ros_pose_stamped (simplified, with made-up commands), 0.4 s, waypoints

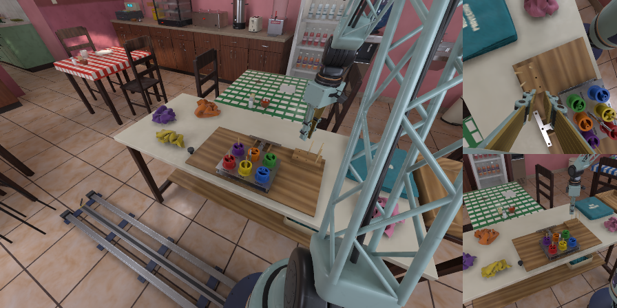R 525 -384 194, 0 2 -100, -18 98 2, 22. Base. Head -22 44. Camera 56 179 700, 66 -27 -70, -38 -93 0
pose: {position: {x: 0.5246, y: -0.3840, z: 0.1935}, orientation: {x: -0.089, y: 0.996, z: 0.011, w: 0.001}}
gripper: {position: 0.0220}
base: {forward: 0.0000, left: 0.0000, turn_left: 0.000}
head: {pan: -0.386, tilt: 0.776}

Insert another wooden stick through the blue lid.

pose: {position: {x: 0.5226, y: -0.4465, z: 0.1793}, orientation: {x: -0.089, y: 0.996, z: -0.001, w: -0.001}}
base: {forward: 0.0002, left: 0.0001, turn_left: 0.000}
head: {pan: -0.384, tilt: 0.777}
